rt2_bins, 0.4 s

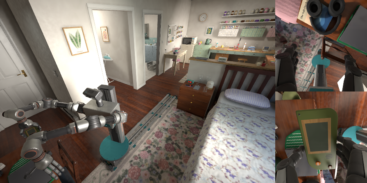R 490 -471 370, -2 1 -100, -95 31 2, 87, tips 0 -55 145, 23 50 147, 0 50 147, -23 50 147. L 679 48 409, 0 0 -100, 0 -100 0, 126, tips 0 76 145, 23 -74 147, 0 -74 147, -23 -74 147. Base. Camera 821 737 1195, -80 -30 -52, -32 94 -5

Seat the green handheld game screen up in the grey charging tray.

0 108 162 164 128 128 219 108 128 128 128 128 128 128 128 128 128 128 128 128 128 128 128 128 128 128 0 128 128 128 128 128 128 128 128 128 128 128 128 128 128 128
